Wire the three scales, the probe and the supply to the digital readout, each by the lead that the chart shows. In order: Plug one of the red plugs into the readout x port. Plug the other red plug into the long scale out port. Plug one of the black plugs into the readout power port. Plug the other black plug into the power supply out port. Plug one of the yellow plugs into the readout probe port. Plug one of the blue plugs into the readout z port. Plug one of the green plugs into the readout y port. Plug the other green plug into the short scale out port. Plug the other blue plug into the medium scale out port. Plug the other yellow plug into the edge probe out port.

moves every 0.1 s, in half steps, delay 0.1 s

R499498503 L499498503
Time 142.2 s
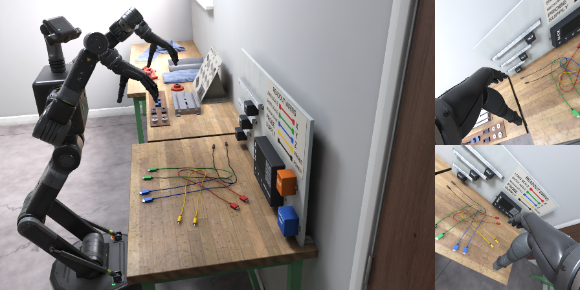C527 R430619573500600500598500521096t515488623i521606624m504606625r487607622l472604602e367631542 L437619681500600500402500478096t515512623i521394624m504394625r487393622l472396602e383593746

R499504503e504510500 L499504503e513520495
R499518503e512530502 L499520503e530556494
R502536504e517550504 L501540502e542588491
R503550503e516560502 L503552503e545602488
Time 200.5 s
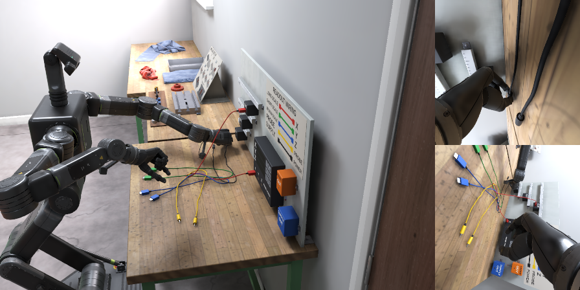C527 R451682551570570488518500598019t515523624i515571626m507544574r490541566l479539559e362653478 L505727702516561578401509513000t513464624i516443627m507457568r491460560l479460555e409680709

L497492504t504477491i505527488m500500497l500499498
L496478501i505528487m500500497r499499498
L488460498500504502500t505476491m500499498r499499498l500499498
L473446491500508502500t505483494i503520491m500499498
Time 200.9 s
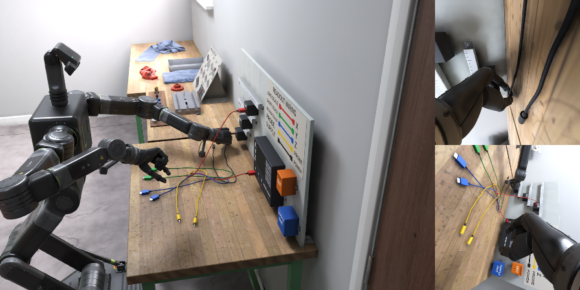C527 R451682551570571488518500598019t515523624i515571626m507544574r490541566l479539559e362653478 L505725702516561577401509513000t511464624i517444626m507456564r490459558l479459552e408679710

L445444480499518504500t505489497i502514495r500499498l500499499e472468556
L420450470501526506500t505487496i502515495m500499499e458468568
L402460465503532509500t505483495i502517494r500498499e449472570
L399470462503534509500t504481493i503519492e446478564
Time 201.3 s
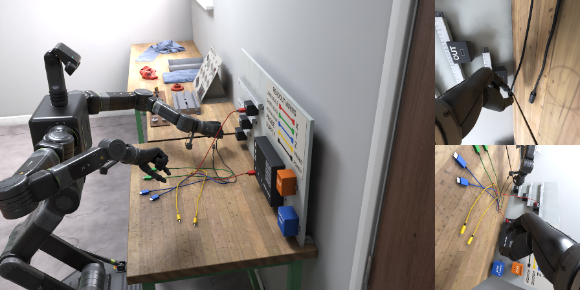C527 R451682551570570488518500598019t515523624i515571626m507544574r490541566l479539559e362653478 L493714697525561575404506528001t513466624i516444626m507455563r490458556l478458551e403674720

L401478461503536507500t504478492i504522491e447482558
L409482460501536506500t504476491i504524490
L422486460501536504500t504474489i505525488
L433490464501536504500i504526488
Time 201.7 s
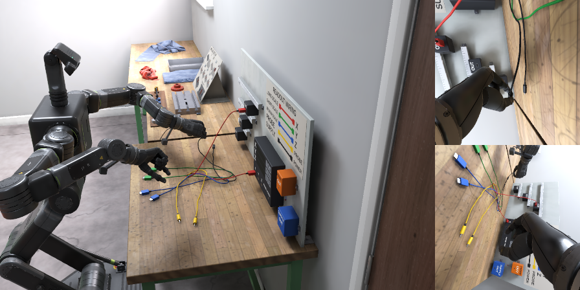C527 R451682551570571488518500598019t515523624i515571626m507544574r490541566l479539559e361653478 L474710688541562567414501551001t513465624i517444626m507455563r490457556l478458551e392670732

L445494464502538502500t505474490
L453496466500538502500t506475490
L457498466500538502500
L457498466500538502500t506482494i503519493e464486522
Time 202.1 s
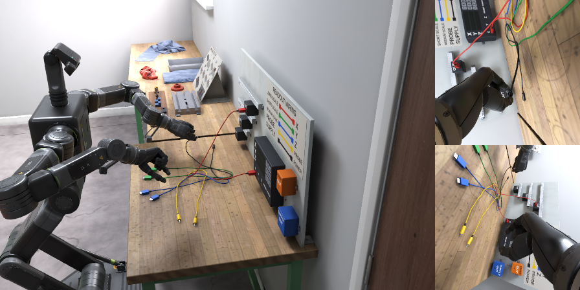C527 R451682551570570488518500598019t515523624i515571626m507544574r490541566l479539559e361653478 L464709680557561555430500572001t512465624i517444626m507455563r490457556l478458551e383668739

L459498467498536500500t505488497i502512496e464486522
L461496467498536500500t505487496
L462498471500534500500t504487496i499513495
L468496474500530500500
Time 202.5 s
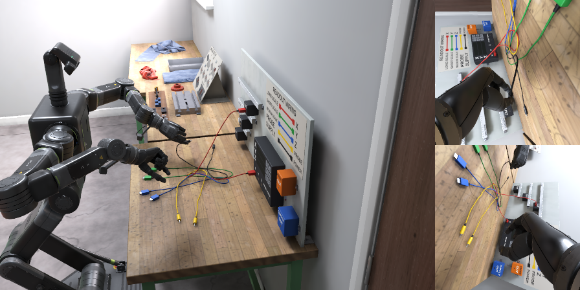C527 R451682551570570488518500598019t515523624i515571626m507544574r490541566l479539559e361652478 L456708672569562538451500587001t514466625i517444627m507455563r490457556l478458551e376666743

L475498480500524500500
L484498487498516500500
L491500492498510502500
hold
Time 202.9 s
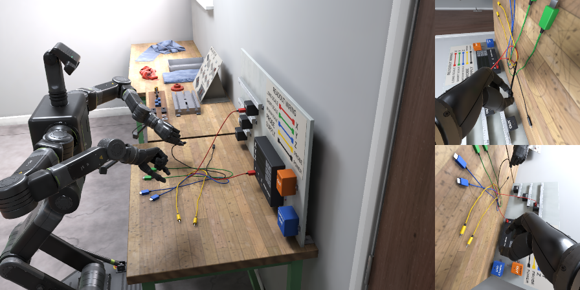C527 R451682551570570488518500598019t515523624i515571626m507544574r490541566l479539559e361652478 L451708668574561527465500594002t515466625i516443627m507455563r490457556l478458551e372665745

hold
Lt501487496
hold
hold
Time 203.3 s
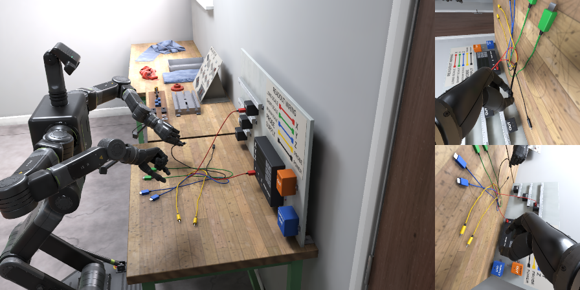C527 R451682551570570488518500598019t515523624i515571626m507544574r490541566l479539559e361652478 L451708667574562526466500594002t515466625i516443627m507455563r490457556l478458551e371665745

hold
L502500502
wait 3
B500498500
Lt500487496 B500491500
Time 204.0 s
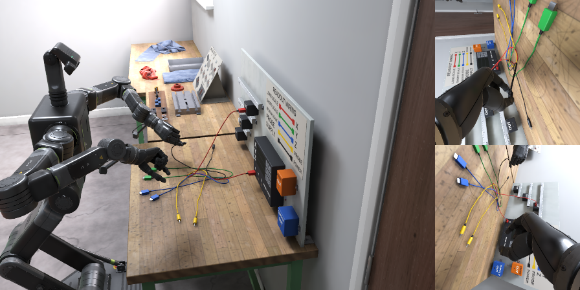C527 R451682551570570488518500598019t515523624i515571626m507544574r490541566l479539559e361652478 L451708668574562526466500594002t514466625i516443627m507455563r490457556l478458551e371665745

B501480500
L503498494502500500500 B501469500
B502460500
B502452500
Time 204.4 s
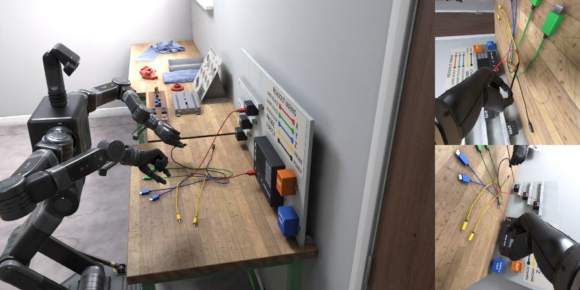C527 R452681545570570487518500598019t515523624i515571626m507544574r490541566l479539559e363652471 L453708662574562526466501594001t513466624i516444626m507455563r490457556l478458551e373665738

B502446500
B502440500
B502439500
B503438500
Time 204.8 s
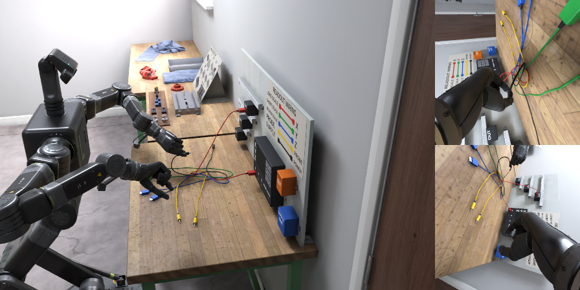C527 R457682522570570488518500598019t515523624i515571626m507544574r490541566l479539559e368652449 L458708639574562527466500594001t512466624i516444626m507455563r490457556l478458551e378665716

B503439500
B502440500
B502445500
B502452500
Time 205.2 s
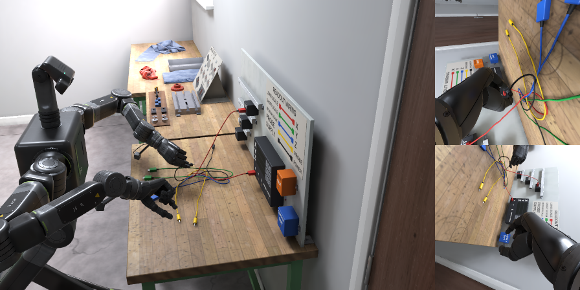C527 R463682497570570488518500598019t515523624i515571626m507544574r490541566l479539559e373652424 L464708613574562527466500594001t512466624i516444626m507455563r490457556l478458551e383665691

B502460500
B501470500
B501480500
B500490500
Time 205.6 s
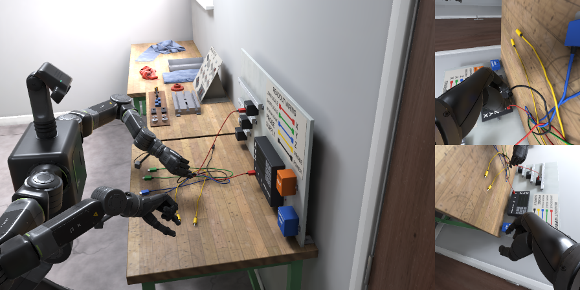C527 R467682480570571488518499598019t515523624i515571626m507544574r490541566l479539559e378652406 L467708597574562527466499594001t511466624i516444626m507455563r490457556l478458551e387664674

hold
hold
Lt504487496
hold
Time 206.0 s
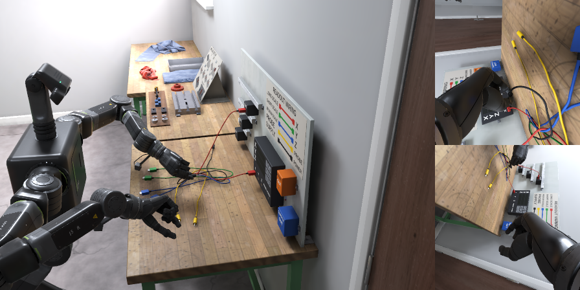C527 R467682477570570488517500598019t515523624i515571626m507544574r490541566l479539559e378652404 L468708594574562527466500594001t511466624i516444626m507455563r490457556l478458551e387665671

hold
hold
hold
hold
